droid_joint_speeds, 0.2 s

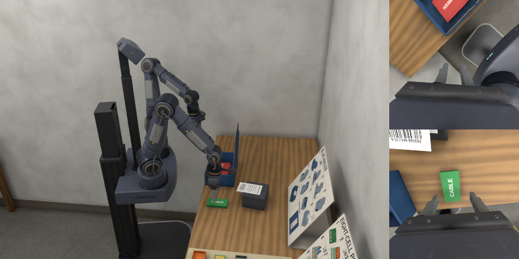R joints -18 22 -36 117 -11 40 5, 376 -302 74, -1 0 -100, -23 -97 0, 76. L joints -79 2 -53 127 -21 58 -22, 306 140 181, 9 0 -100, -86 -51 -7, 30. Torso joints 477. Base. Camera 298 -1678 1127, 0 89 -45, 100 -3 -6

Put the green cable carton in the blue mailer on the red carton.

[-0.04, 0.01, -0.02, 0.00, -0.04, 0.00, 0.03, 0.34, 0.00, 0.00, 0.00, 0.00, 0.00, 0.00, 0.00, 0.73, 0.000, 0.000, 0.000, 0.00]
